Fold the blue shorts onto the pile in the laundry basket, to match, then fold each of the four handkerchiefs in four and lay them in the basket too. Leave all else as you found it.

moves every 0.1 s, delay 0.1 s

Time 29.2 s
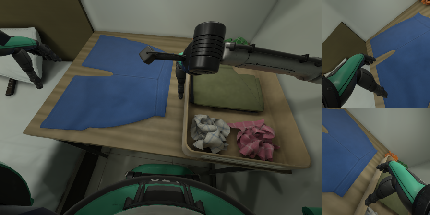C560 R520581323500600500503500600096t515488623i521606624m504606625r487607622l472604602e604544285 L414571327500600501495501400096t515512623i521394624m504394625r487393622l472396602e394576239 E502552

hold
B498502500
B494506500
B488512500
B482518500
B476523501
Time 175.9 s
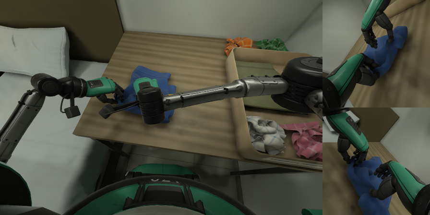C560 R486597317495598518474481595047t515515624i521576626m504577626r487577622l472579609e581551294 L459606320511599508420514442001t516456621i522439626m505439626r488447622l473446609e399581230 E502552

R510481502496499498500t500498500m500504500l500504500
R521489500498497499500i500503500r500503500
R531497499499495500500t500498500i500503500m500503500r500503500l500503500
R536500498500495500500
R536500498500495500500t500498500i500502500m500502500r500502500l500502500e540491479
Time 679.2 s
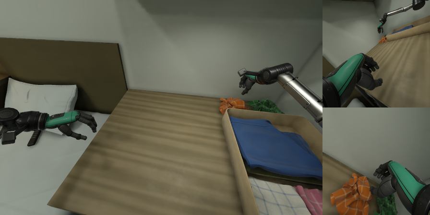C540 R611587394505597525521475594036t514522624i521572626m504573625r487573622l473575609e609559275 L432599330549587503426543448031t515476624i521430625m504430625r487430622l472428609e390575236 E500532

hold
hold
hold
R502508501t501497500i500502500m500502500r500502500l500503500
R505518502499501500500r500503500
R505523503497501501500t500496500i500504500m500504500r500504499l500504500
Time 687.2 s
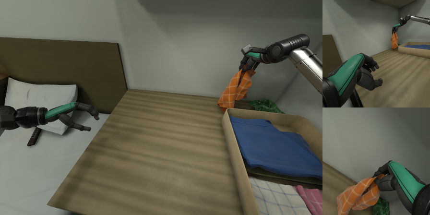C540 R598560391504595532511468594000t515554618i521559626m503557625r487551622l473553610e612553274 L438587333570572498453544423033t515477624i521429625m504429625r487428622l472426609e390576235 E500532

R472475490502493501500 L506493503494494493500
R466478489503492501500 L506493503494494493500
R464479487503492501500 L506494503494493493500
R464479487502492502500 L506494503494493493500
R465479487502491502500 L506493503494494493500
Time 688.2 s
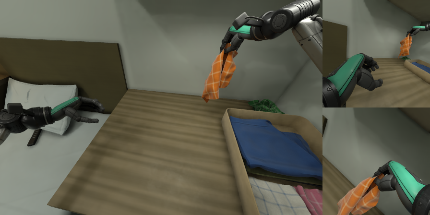C540 R563537379491591541487458590000t515554618i521559626m503557625r487551622l473553610e610550277 L445579337586552502482533407034t515478624i521428626m504428625r487428622l472426609e390576232 E500532

R465479488503492502500 L505494502494494494500
R465482487503491502500e494495507 L506493502494494494500
R468486483502491501500 L506493503494494494500
R470490480501492501500t505519488 L506493502495494494500
R470491479500492502500 L505492502495494494500
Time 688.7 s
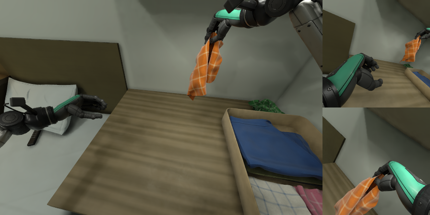C540 R545527371482589542475454585000t515554618i521559626m503557625r487551622l473553610e606548281 L448576339591542506496524403034t515478624i521428626m504428625r487428622l472426609e389574230 E500532

R470492479500491502500 L505492502495495494500
R470492478501491501500 L505493503495495494500
R470492479501491501500 L505493502495494494500
R470492479501492501500 L505493502495494494500
R470492479500492501500 L506493502495495494500
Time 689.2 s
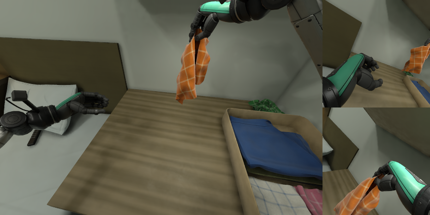C540 R529522360474588540463452580000t515554618i520559626m503557625r487551622l473553610e603548283 L451572340594532512508514401034t515478624i521428626m504428625r487428622l472426609e386571229 E500532

R471492479500491501500 L506493502494495494500
R470492479501491502500 L505492502494495494500
R470492479501491502500 L505493502495494494500
R474493482501493501500 L505494502496495495500
R486495490500496501500
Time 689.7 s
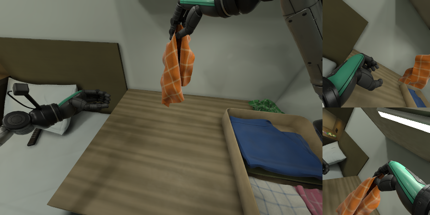C540 R513518348466586537452450573000t515554618i520559626m503557625r487551622l473553610e598548287 L454567342595523519519503402034t515478624i521428626m504428625r487428622l472426609e383564230 E500532

L500498500
hold
L501499499500500500500
R501500500
L500500500
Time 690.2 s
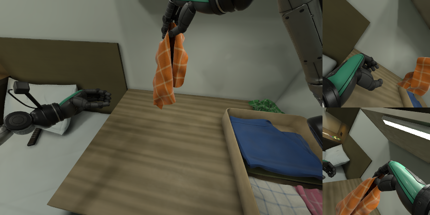C540 R509517346464586536450450571000t515554618i520559626m503557625r487551622l473553610e596547288 L454566342596521521521500402034t515478624i521428626m504428625r487428622l472426609e382561230 E500532

hold
hold
hold
hold
B499500499
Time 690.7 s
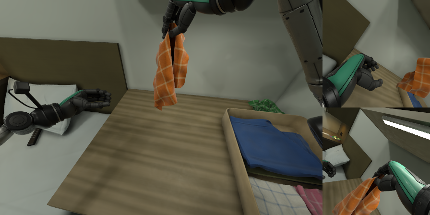C540 R509517346464586536450450571000t515554618i520559626m503557625r487551622l473553610e596547288 L455567342596521521521500402034t515478624i521428626m504428625r487428622l472426609e382561230 E500532

B490503489
B475508473
B461513459
B455515453
B456515455
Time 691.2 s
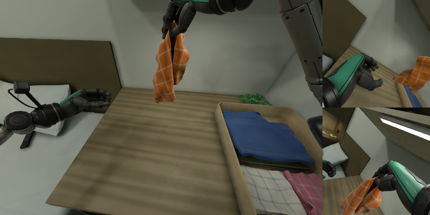C541 R509518346464586535450450571000t515554618i520559626m503557625r487551622l473553610e596547286 L454567342596521520521500402034t515478624i521428626m504428625r487428622l472426609e382561228 E500532

B466511464
B482506480
hold
hold
hold
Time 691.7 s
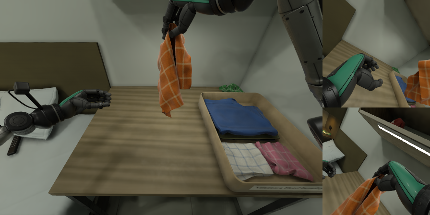C540 R509517346464586536450450571000t515554618i520560626m503557625r487551622l473553610e596548289 L455566342596521521521501402034t515478624i521428626m504428625r487428622l472426609e382561231 E500532

hold
hold
hold
hold
hold
